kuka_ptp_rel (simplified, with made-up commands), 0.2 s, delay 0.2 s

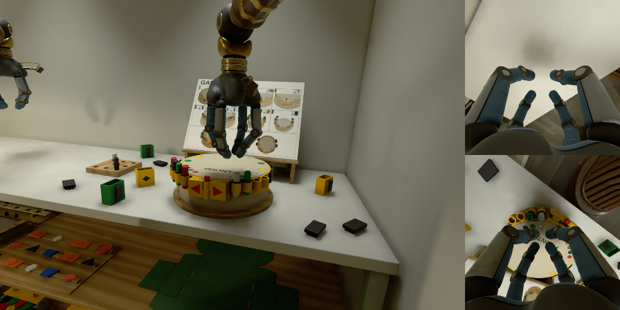R joints 94 68 -119 120 55 -80 -41, 438 -446 166, 0 -1 -100, 23 97 -1, 24, tips 0 -22 179, 22 0 179, 0 22 179, -22 -1 179. L joints 12 27 20 90 -10 -115 56, 640 517 217, 0 0 -100, 0 -100 0, 50, tips 0 35 179, 34 0 178, 0 -35 179, -35 0 179. Torso joints 612. Base. Camera -139 -578 303, 95 21 -25, 23 -97 4

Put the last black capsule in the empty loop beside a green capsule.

R: PTP_REL {A1 -4.86, A2 -2.86, A3 0.85, A4 -0.10, A5 -1.65, A6 -2.35, A7 4.85}
R: GRIP(24.5)
L: PTP_REL {A1 0.00, A2 -0.05, A3 0.01, A4 0.10, A5 0.02, A6 -0.04, A7 -0.02}
L: GRIP(49.9)
